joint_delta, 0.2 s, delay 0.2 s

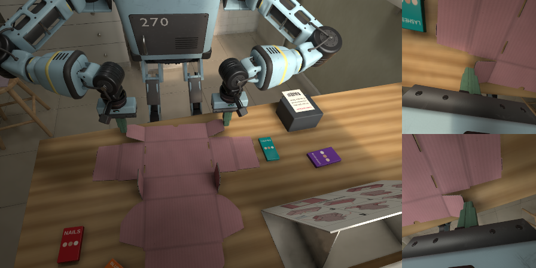R joints 87 46 -85 125 64 -89 78, 374 -180 47, 0 -2 -100, 0 -100 2, 0. L joints 87 45 -86 124 65 -89 79, 372 177 47, -1 2 -100, 1 -100 -2, 0. Torso joints 415. Base. Camera 945 0 683, -63 10 -77, 11 99 3

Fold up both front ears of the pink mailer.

R490520503502495516483501 L490520504502495515482500 B500500500
